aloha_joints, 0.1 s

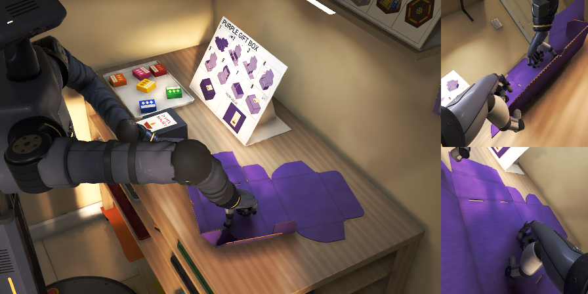R joints 98 19 -145 94 20 -15 97, 543 -77 -2, 1 -1 -100, 74 67 0, 26, tips 15 18 106, 16 75 106, 7 43 74, -10 40 66, -21 39 60. L joints 17 49 -65 129 -24 -54 72, 431 101 44, 44 -15 -88, -83 29 -47, 28, tips 16 -18 107, 16 -77 108, 6 -44 74, -10 -40 66, -22 -39 60. Torso joints 707. Base. Camera 264 -1206 1178, 16 77 -62, 98 -20 0
[0.304, 0.851, -1.138, 2.244, -0.421, -0.945, 1.252, 0.29, 0.016, -0.018, 0.107, 0.016, -0.077, 0.108, 0.006, -0.044, 0.074, -0.010, -0.040, 0.066, -0.022, -0.039, 0.060, 1.714, 0.336, -2.538, 1.635, 0.344, -0.259, 1.698, 0.27, 0.015, 0.018, 0.106, 0.016, 0.075, 0.106, 0.007, 0.043, 0.074, -0.010, 0.040, 0.066, -0.021, 0.039, 0.060, 0.707, 0.000, 0.000, 0.000]

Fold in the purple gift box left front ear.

[0.399, 0.870, -1.141, 2.201, -0.305, -0.855, 1.211, 0.29, 0.016, -0.018, 0.106, 0.016, -0.076, 0.107, 0.006, -0.044, 0.074, -0.010, -0.040, 0.067, -0.021, -0.039, 0.060, 1.663, 0.344, -2.524, 1.598, 0.320, -0.247, 1.693, 0.31, 0.017, 0.016, 0.107, 0.015, 0.078, 0.109, 0.007, 0.043, 0.074, -0.010, 0.040, 0.066, -0.021, 0.039, 0.059, 0.705, 0.000, 0.000, -0.001]
